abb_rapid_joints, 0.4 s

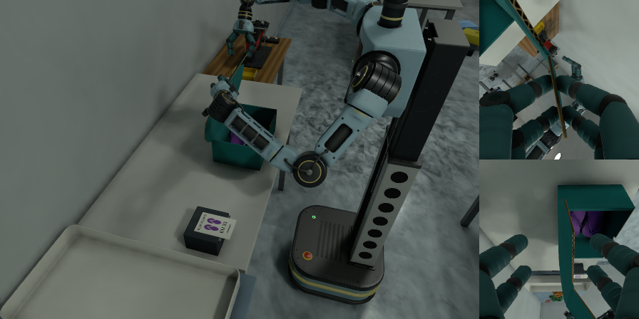R joints 96 48 -100 66 -55 78 15, 575 -245 1058, 1 50 -86, -100 2 0, 60, tips 19 -38 131, 19 38 131, -19 38 131, -19 -38 131. L joints 24 30 -13 99 -84 68 -13, 533 91 1094, 27 -93 -26, 69 0 72, 0, tips 19 3 129, 19 -11 130, -19 -5 129, -19 9 131. Torso joints 763. Base. Camera 192 1078 1709, 21 -71 -68, -96 -28 -1
T_ROB_R: MoveAbsJ [95.6,48.1,-99.7,66.3,-55.1,77.6,14.5], vmax, fine, tool0;
T_ROB_R: g_MoveTo 59.6;
T_ROB_R: Set_thumb [18.6,-37.9,130.9];
T_ROB_R: Set_index [18.6,37.9,131.0];
T_ROB_R: Set_middle [-18.6,38.0,130.9];
T_ROB_R: Set_ring [-18.6,-38.3,131.4];
T_ROB_L: MoveAbsJ [24.4,29.6,-12.9,99.4,-84.1,68.1,-12.6], vmax, fine, tool0;
T_ROB_L: g_MoveTo 0.0;
T_ROB_L: Set_thumb [18.7,3.1,129.1];
T_ROB_L: Set_index [18.6,-11.0,130.0];
T_ROB_L: Set_middle [-18.6,-4.6,129.5];
T_ROB_L: Set_ring [-18.6,9.3,131.1];
Set_torso [763.2];
Set_base [0.0,0.0,0.0];

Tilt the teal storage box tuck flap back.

T_ROB_R: MoveAbsJ [95.6,48.1,-99.8,66.4,-55.2,77.6,14.6], vmax, fine, tool0;
T_ROB_R: g_MoveTo 59.8;
T_ROB_R: Set_thumb [18.6,-37.8,130.7];
T_ROB_R: Set_index [18.6,38.2,131.0];
T_ROB_R: Set_ring [-18.6,-38.7,131.1];
T_ROB_L: MoveAbsJ [11.1,24.8,-6.5,104.2,-81.0,61.1,-50.8], vmax, fine, tool0;
T_ROB_L: Set_thumb [18.7,-3.9,126.2];
T_ROB_L: Set_index [18.6,6.7,121.7];
T_ROB_L: Set_middle [-18.6,9.5,121.9];
T_ROB_L: Set_ring [-18.6,-10.6,120.8];
